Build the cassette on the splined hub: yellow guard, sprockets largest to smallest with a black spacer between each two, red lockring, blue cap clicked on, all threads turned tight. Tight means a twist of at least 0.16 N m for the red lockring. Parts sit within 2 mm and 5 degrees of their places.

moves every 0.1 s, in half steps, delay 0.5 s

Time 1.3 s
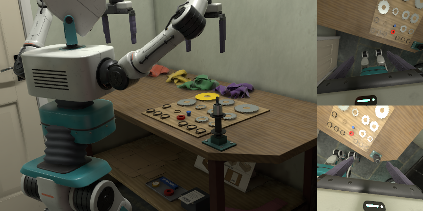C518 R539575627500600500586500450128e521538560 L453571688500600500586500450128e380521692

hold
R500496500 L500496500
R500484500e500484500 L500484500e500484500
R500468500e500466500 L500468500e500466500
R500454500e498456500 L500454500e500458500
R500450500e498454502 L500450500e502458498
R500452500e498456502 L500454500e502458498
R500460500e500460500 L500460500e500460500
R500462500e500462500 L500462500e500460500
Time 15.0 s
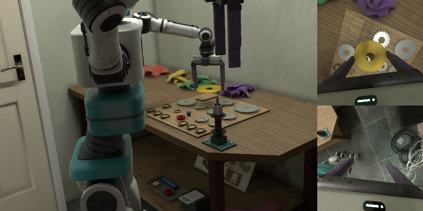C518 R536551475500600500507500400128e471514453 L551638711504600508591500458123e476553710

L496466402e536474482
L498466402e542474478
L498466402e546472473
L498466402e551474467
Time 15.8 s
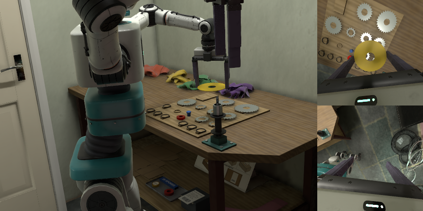C518 R536551475500600500507500400128e471514453 L550623667503600508591500458123e487544705

L498478400
L498486400
L498494400e549482431
L499500408e543484431
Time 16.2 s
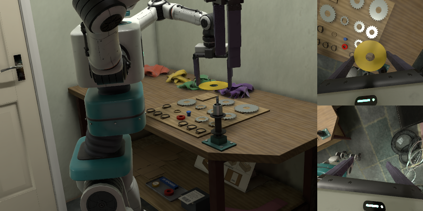C518 R536551475500600500507500400128e471514453 L549615645503600508591500458123e498537696

L498506424
L499524452
L500540478
L501548492
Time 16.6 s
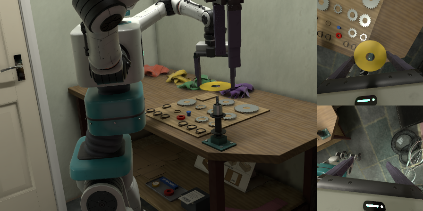C518 R536551475500600500507500400128e471514453 L548610623503600508591501458123e511532683

L500544498
L500526500
hold
hold
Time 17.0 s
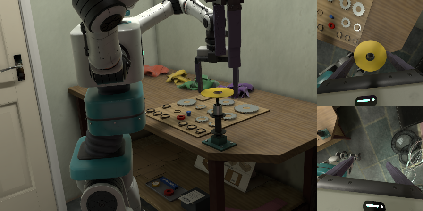C518 R536551474500600500507500400128e471514453 L547612606503600508591501458123e519531670

hold
L498498502
L494500503
L496508500
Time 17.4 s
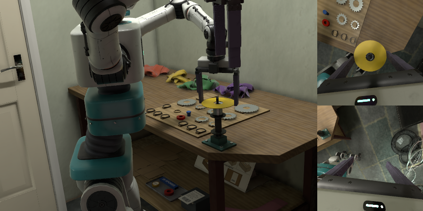C518 R536551475500600500507500400128e471514453 L548621605503600507591500458123e521535669

L498516500
L500526500
L500534500e506510495
L500538500
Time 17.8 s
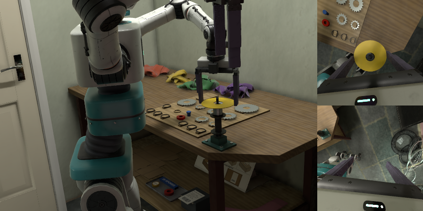C518 R536551475500600500507500400128e471514452 L547621605503600507591500458123e521535669

L500536500
L500522500
L500508500
hold
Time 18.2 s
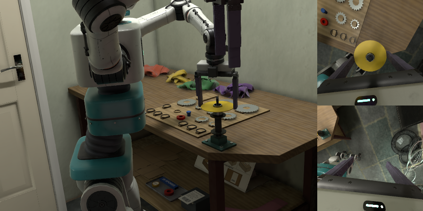C518 R536551475500600500507500400128e471514452 L547626605503600507591500458123e521537669

hold
L500502500500500500510
hold
hold
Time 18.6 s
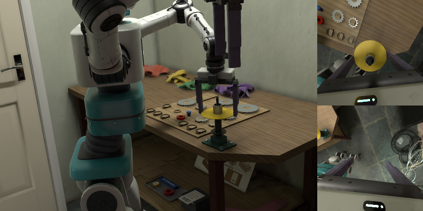C518 R536551475500600500507500400128e471514452 L547631605503600507591500458123e523539668

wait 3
L500494500
L500466500
L500436500
L500418502
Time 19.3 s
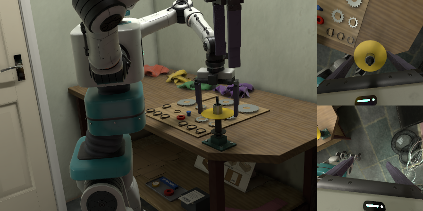C518 R536551475500600500507500400128e471514452 L547632605503600507591500458128e523540668

L503414506e480458506
L510436519
L520466536
L532494559
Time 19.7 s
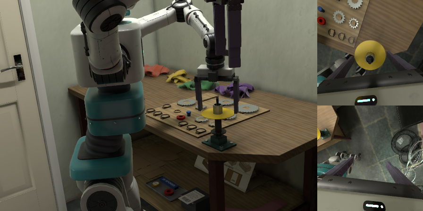C518 R536551475500600500507500400128e471514453 L547627605503600507591500458128e522538669

L540512578
L543530586
L543542586e482526538
L545548586e483526532
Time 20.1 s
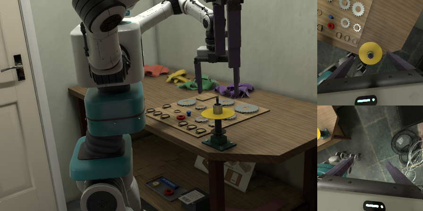C518 R536551474500600500507500400128e471514453 L548611608503600507591500458128e518530671

L545550588e487528527
L545550588
L545548588502498498500
L543548586
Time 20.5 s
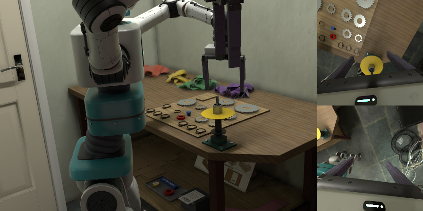C518 R536551475500600500507500400128e471514453 L557615625503600506591500458128e513535681

L545548586
L545548586502500500500
L545548586
L545548586502500498500e511530493
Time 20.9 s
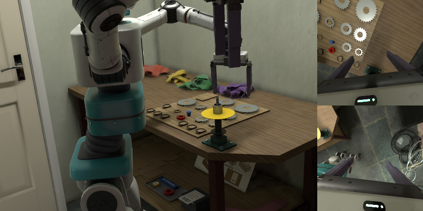C518 R536551475500600500507500400128e471514452 L566624642503600507591500458128e510541687

L545548586e517532486
L545546584e520536480
L542544578e523540472
L536536563502500498500
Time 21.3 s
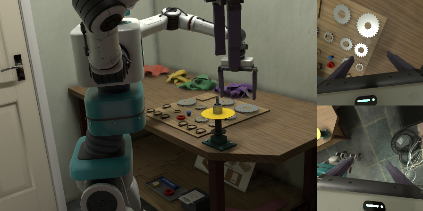C518 R536551475500600500507500400128e471514452 L577637664502600507591501459128e510549690

L526526544
L516512520
hold
hold
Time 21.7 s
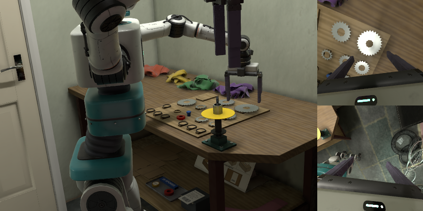C518 R536551475500600500507500400128e471514453 L587647683502600507591501459128e513557686

L500500500
L500502500
L500516498
L498530496
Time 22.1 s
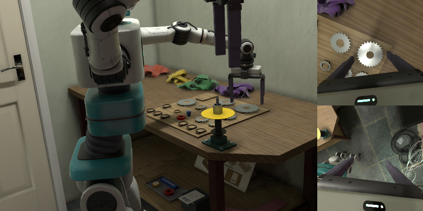C518 R536551475500600500507500400128e471514453 L592652691503600508591501459128e518564680

L498532498
L500526500
L500514500
hold
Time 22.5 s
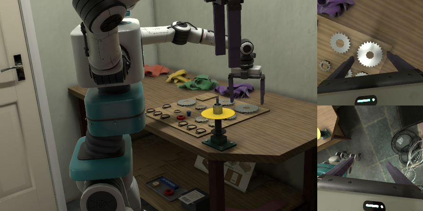C518 R536551475500600500507500400128e471514453 L592653691503600508591500459128e518564680

L500500500
L500500500500500500478
hold
hold
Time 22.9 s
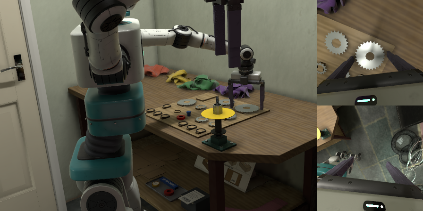C518 R536551475500600500507500400128e471514453 L591659691503600508591501459128e518567679

hold
hold
hold
hold
hold
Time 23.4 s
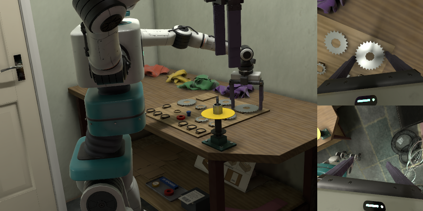C518 R536551475500600500507500400128e471514453 L591659691503600508591501459116e518568679

L497470494
L492438485
L480426464e478438536
L468432439
L460438424
L458442420
L460444420
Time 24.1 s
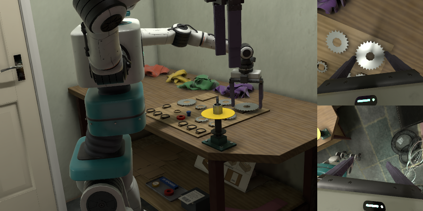C518 R536551475500600500507500400128e471514453 L591657690503600508591501459116e518566680

L458444418
L458444418e494462499
L460444418e497460492
L460442418
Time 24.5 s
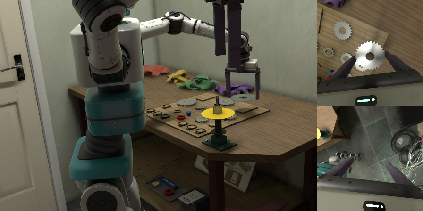C518 R536551475500600500507500400128e471514453 L584640676504600509591500459116e512553688

L458444418
L458446418
L457450414
L457460410e517468468
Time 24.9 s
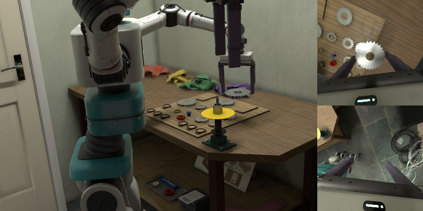C518 R536551475500600500507500400128e471514453 L575627658504600509591500459116e509545690

L455472408e520468462
L453484408
L452494406
L457498412
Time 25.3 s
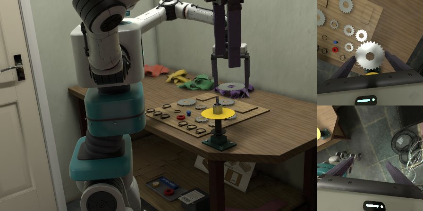C518 R536551475500600500507500400128e471514453 L565615640504600509591500459116e509538687

L462504423
L473520448
L485536473e514508479
L495546490e511512487
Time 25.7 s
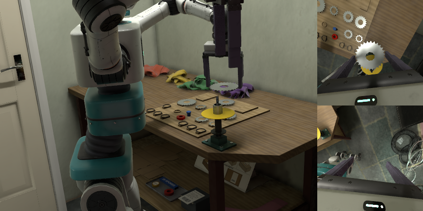C518 R536551475500600500507500400128e471514453 L554610620504600509591500459116e513532679

L500542498
L500524500
hold
L500500500
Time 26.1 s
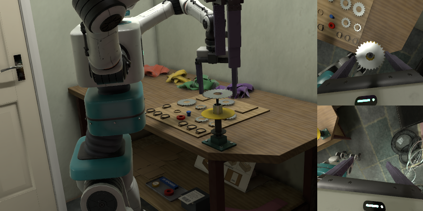C518 R536551475500600500507500400128e471514453 L547613606503600509591501459116e519530670

hold
L500500500
L500506500
L500512500500498500500
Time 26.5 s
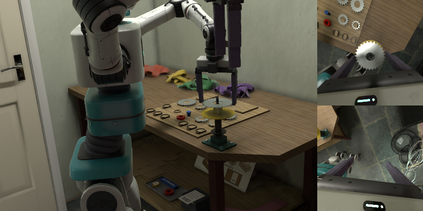C518 R536551475500600500507500400128e471514453 L547620605503600508591501459116e521533668

L500520500
L500528500
L500534500
L500532500
L500520500
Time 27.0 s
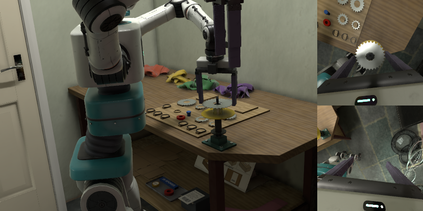C518 R536551475500600500507500400128e471514453 L547622605503600508591501459116e521534668

hold
hold
hold
L500498500500500500510
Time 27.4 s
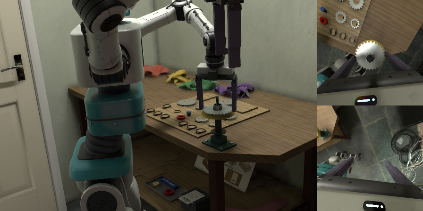C518 R536551475500600500507500400128e471514453 L547628605503600508591501459116e522537667

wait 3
L500500500
hold
L500486500
L500456500
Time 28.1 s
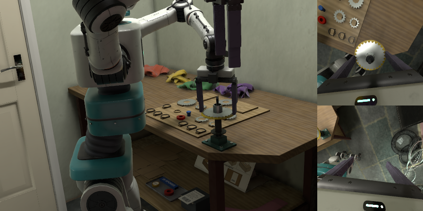C518 R536551475500600500507500400128e471514453 L547630605503600508591500459116e523538667

L500432500
L498422502e482460504
L493432515
L483456532
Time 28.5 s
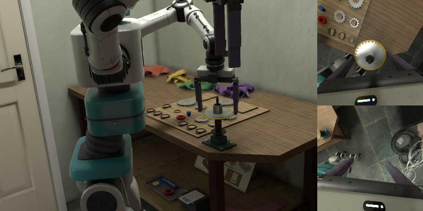C518 R536551475500600500507500400128e471514453 L547629605503600508591500459126e523538667

L471480555498500502500
L461492576
L456508585498500502500
L456526583496500502500e437522577
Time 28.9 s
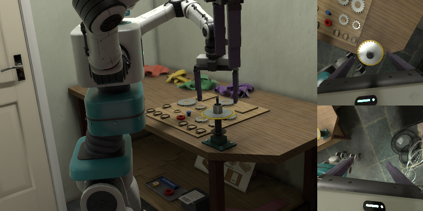C518 R536551475500600500507500400128e471514453 L547616605503600508591500459126e520532669

L465548568496500502460
L476572545498500502460
L488592523498500502460
L495600509498500502460
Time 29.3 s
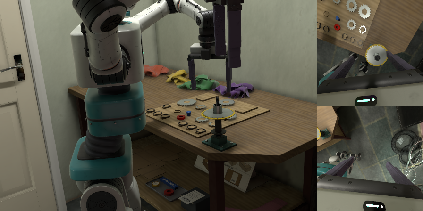C518 R536551475500600500507500400128e471514453 L541610617503600507591500459126e511530681

L498598502498500502460e518542498
L500596500496500500463e518538494
L500584500496500500500
L500564498
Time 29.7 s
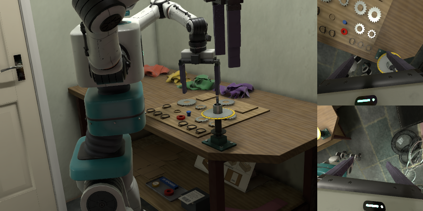C518 R536551475500600500507500400128e471514453 L533620631502600504591500459123e500537695

L500538498
L500514500
hold
L500500500
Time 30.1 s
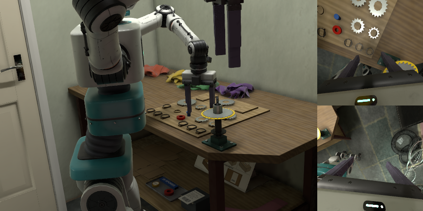C518 R536551475500600500507500400128e471514453 L533642633500600502591501459074e504547695

hold
L500508500
L498522502
L498532502
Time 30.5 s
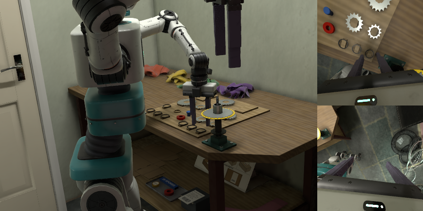C518 R536551475500600500507500400128e471514453 L532652632500600501591501459049e506552694

L500530500
L500520500
hold
L500502500498500500500
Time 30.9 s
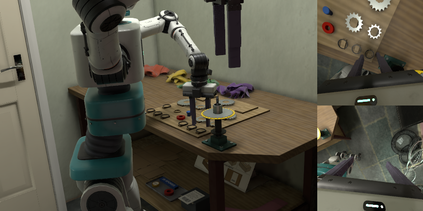C518 R536551475500600500507500400128e471514453 L532653632500600501591500459049e506552694

L500500500498500500481
hold
hold
hold
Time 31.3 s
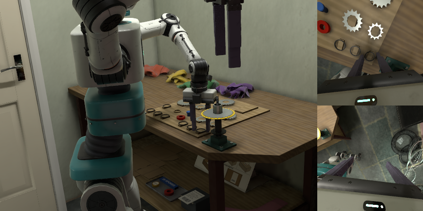C518 R536551475500600500507500400128e471514453 L532659633500600501591501459049e507556693

hold
hold
hold
hold
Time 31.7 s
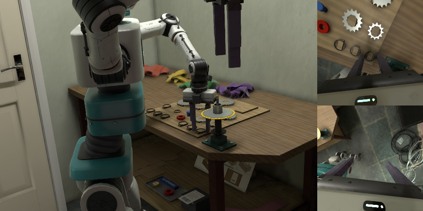C518 R536551475500600500507500400128e471514453 L532659633500600500591500459049e506556694

L502466498e494478505
L502428496e490460503
L503406492e486452505
L507398487
L508394483
L510394481
